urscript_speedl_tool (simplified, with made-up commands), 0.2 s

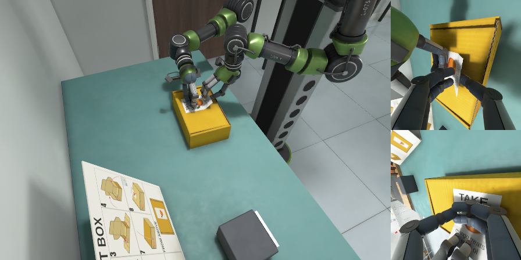R 6 622 607, 19 77 -61, -26 64 73, 0, tips 0 -6 129, 12 2 129, -12 1 129. L 60 608 645, -57 80 -19, 76 60 26, 5, tips 0 12 145, 12 -11 146, -12 -11 147. Base. Camera 714, 2 78 62, 100 -2 0

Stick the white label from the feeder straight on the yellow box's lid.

right: speedl(in_tool([0.000, 0.000, 0.000, 0.00, 0.00, 0.00]), a=5)
right: rq_move(255)
right: set_thumb([0.000, 0.000, 0.000])
right: set_index([0.000, 0.000, 0.000])
right: set_middle([0.000, 0.000, 0.000])
left: speedl(in_tool([0.000, 0.000, 0.000, 0.00, 0.00, 0.00]), a=5)
left: rq_move(209)
left: set_thumb([0.000, 0.032, 0.001])
left: set_index([0.000, -0.014, 0.000])
left: set_middle([0.000, -0.014, 0.000])
set_base([0.000, 0.000, 0.00])
